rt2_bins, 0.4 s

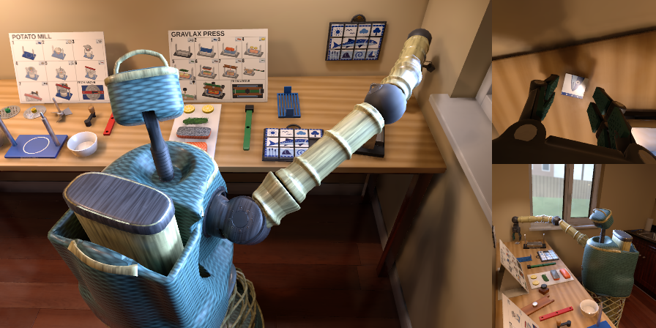R 931 -567 64, 0 0 -100, -99 12 0, 62. Base. Camera -516 -501 997, 64 29 -71, 38 -92 -4

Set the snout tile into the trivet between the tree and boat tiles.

0 128 128 124 128 128 128 113 128 128 128
